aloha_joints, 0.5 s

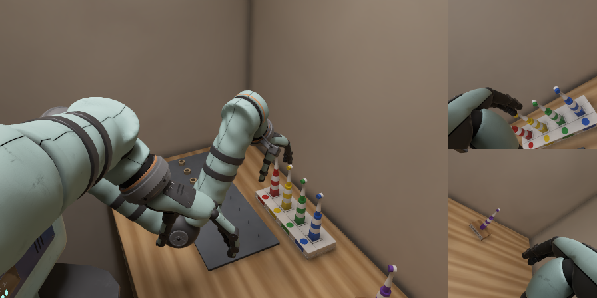R joints 135 39 -89 121 -116 93 -98, 342 33 1205, 0 0 -100, 100 0 0, 81, tips 13 -10 103, 18 89 104, 3 90 105. L joints 45 4 27 116 34 -160 80, 465 381 1089, 0 0 -100, -63 -78 0, 81, tips 12 11 103, 18 -89 104, 4 -90 105. Torso joints 314. Base. Camera 423 -310 1586, -10 84 -54, 99 10 -2
[0.781, 0.063, 0.476, 2.033, 0.595, -2.785, 1.388, 1.00, 0.012, 0.011, 0.103, 0.018, -0.089, 0.104, 0.004, -0.090, 0.105, 2.355, 0.686, -1.553, 2.106, -2.020, 1.617, -1.705, 1.00, 0.013, -0.010, 0.103, 0.018, 0.089, 0.104, 0.003, 0.090, 0.105, 0.314, 0.000, 0.000, 0.000]

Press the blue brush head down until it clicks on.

done
